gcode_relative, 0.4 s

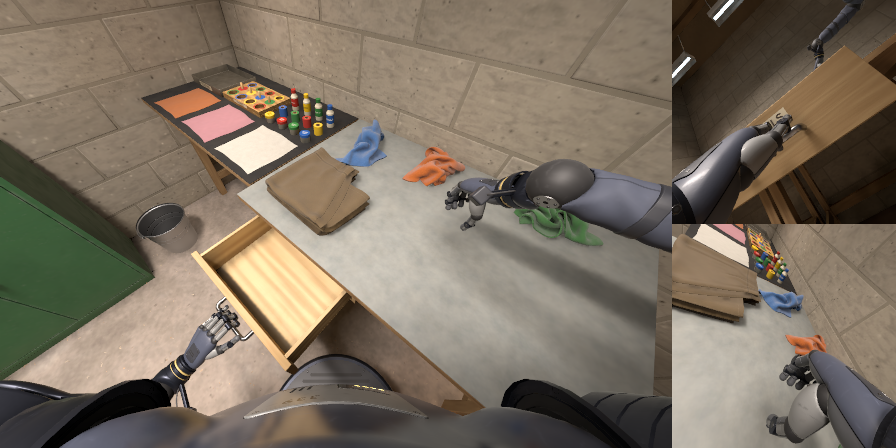R 478 -302 938, 0 0 -100, 98 17 0, 50, tips 15 14 124, 21 79 125, 4 79 126, -12 80 122, -27 82 109. L 284 291 648, 64 -58 -50, -37 34 -87, 0, tips 64 -95 80, 23 -81 106, 5 -84 111, -13 -79 107, -34 -97 106. Base. Head 0 53. Camera 125 -2 1365, 61 0 -80, 0 -100 0

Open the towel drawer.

T1 G91 G1 X0.0 Y0.0 Z0.0 A0.0 B0.0 C0.0 S50.5
T2 G91 G1 X-6.7 Y7.1 Z-0.8
T2 M100 (little) 8.8 -1.2 0.0
